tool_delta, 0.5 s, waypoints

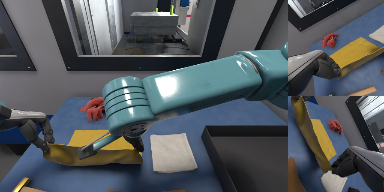R -16 336 225, 25 96 -11, -25 17 95, 0, tips 10 41 124, 21 44 123, 7 54 128. L -273 335 225, 26 93 -27, 1 -28 -96, 0, tips 15 -43 125, 22 -53 126, 5 -50 125. Base. Head 0 36. Camera 469, 0 58 81, 100 0 0

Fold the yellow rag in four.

R502497503501500500500t509531485i498485491m498484492 L499503505499500500501t504469485i497521490m500509495 B500500500
